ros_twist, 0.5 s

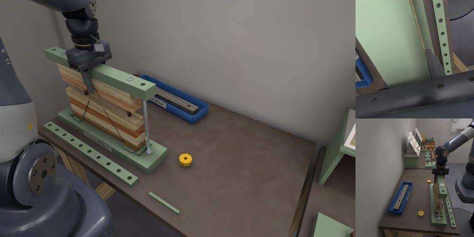R 368 175 1013, 1 0 -100, -100 -1 -1, 40. Base. Camera 26 -363 1363, 64 45 -62, 58 -81 2

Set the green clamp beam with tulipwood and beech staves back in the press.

twist: {linear: {x: 0.000, y: 0.001, z: -0.021}, angular: {x: 0.00, y: 0.00, z: 0.00}}
gripper: {position: 0.030}
cmd_vel: {linear: {x: 0.000, y: 0.000}, angular: {z: 0.000}}
